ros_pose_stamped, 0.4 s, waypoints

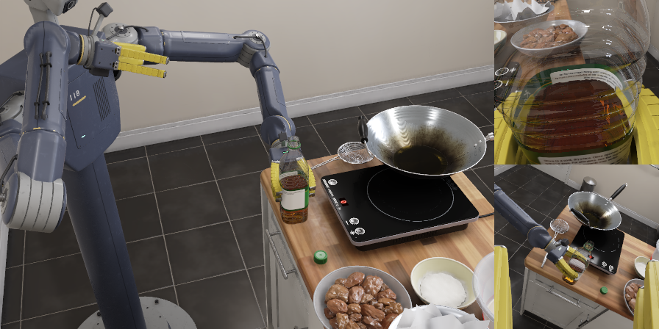R 380 -67 1442, 58 70 -42, 81 -55 21, 110. L 659 92 1000, 54 -81 -24, -83 -55 0, 72. Camera 1098 -1087 2097, -35 71 -62, 91 41 -5
right_pose: {position: {x: 0.3797, y: -0.0667, z: 1.4422}, orientation: {x: -0.715, y: -0.445, z: -0.512, w: 0.170}}
right_gripper: {position: 0.1101}
left_pose: {position: {x: 0.6587, y: 0.0921, z: 1.0003}, orientation: {x: 0.693, y: -0.372, z: 0.544, w: 0.292}}
left_gripper: {position: 0.0724}

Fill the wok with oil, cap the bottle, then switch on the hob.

right_pose: {position: {x: 0.3795, y: -0.0668, z: 1.4420}, orientation: {x: -0.715, y: -0.445, z: -0.512, w: 0.171}}
right_gripper: {position: 0.1102}
left_pose: {position: {x: 0.6688, y: 0.0934, z: 1.0390}, orientation: {x: 0.713, y: -0.331, z: 0.542, w: 0.297}}
left_gripper: {position: 0.0631}
